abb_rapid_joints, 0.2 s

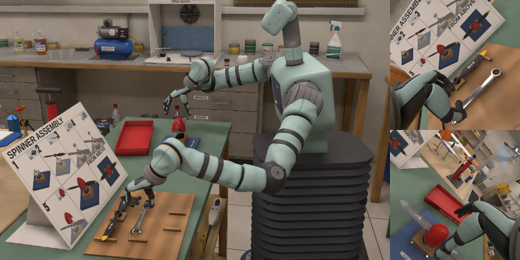R joints 76 33 -45 116 113 -162 154, 497 -63 146, 0 0 -100, 98 -18 0, 80, tips 13 -7 104, 18 86 105, 3 86 105. L joints 35 54 8 79 83 -90 16, 585 480 48, 0 0 -100, -99 12 -1, 14, tips 14 -21 90, 14 -59 91, 6 -36 62. Torso joints 200. Base. Camera 415 1499 683, 1 -93 -36, -100 -1 -1
T_ROB_R: MoveAbsJ [76.4,33.1,-45.0,116.3,112.7,-162.1,154.2], vmax, fine, tool0;
T_ROB_R: g_MoveTo 79.9;
T_ROB_R: Set_thumb [12.6,-6.8,104.4];
T_ROB_R: Set_index [17.9,85.6,105.4];
T_ROB_R: Set_middle [3.4,85.9,105.3];
T_ROB_L: MoveAbsJ [35.3,54.5,7.7,78.8,83.0,-90.1,16.3], vmax, fine, tool0;
T_ROB_L: g_MoveTo 14.2;
T_ROB_L: Set_thumb [13.6,-20.6,90.4];
T_ROB_L: Set_index [14.3,-58.6,91.2];
T_ROB_L: Set_middle [5.7,-36.2,61.9];
Set_torso [199.6];
Set_base [0.0,0.0,0.0];

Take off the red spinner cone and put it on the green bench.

T_ROB_R: MoveAbsJ [75.8,32.8,-44.7,116.1,112.2,-162.2,153.8], vmax, fine, tool0;
T_ROB_R: Set_thumb [12.7,-7.1,104.6];
T_ROB_R: Set_index [17.8,85.8,105.6];
T_ROB_L: MoveAbsJ [35.3,54.3,7.6,78.5,82.8,-90.0,16.1], vmax, fine, tool0;
T_ROB_L: Set_index [14.1,-58.9,91.6];
T_ROB_L: Set_middle [5.6,-36.2,62.0];
Set_base [0.1,0.0,0.0];
